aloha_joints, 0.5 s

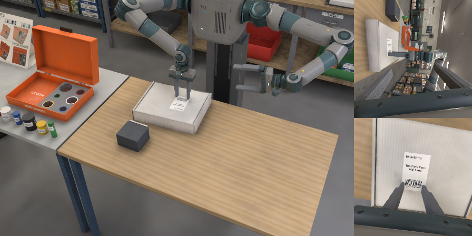R joints 107 12 -122 114 -85 58 91, 488 -13 884, 0 0 -100, 9 -100 0, 52. L joints 55 84 -71 115 -8 53 1, 462 267 1066, 9 -99 -11, 22 -9 97, 128. Torso joints 692. Base. Camera 1958 737 2183, -66 -35 -66, -45 89 -3
[0.968, 1.469, -1.237, 2.004, -0.142, 0.925, 0.016, 1.00, 1.875, 0.215, -2.122, 1.998, -1.479, 1.019, 1.582, 0.41, 0.692, 0.000, 0.000, 0.000]

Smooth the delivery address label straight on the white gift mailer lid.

[0.968, 1.469, -1.237, 2.004, -0.142, 0.926, 0.015, 1.00, 1.861, 0.212, -2.131, 1.994, -1.496, 1.011, 1.588, 0.41, 0.692, 0.000, 0.000, 0.000]
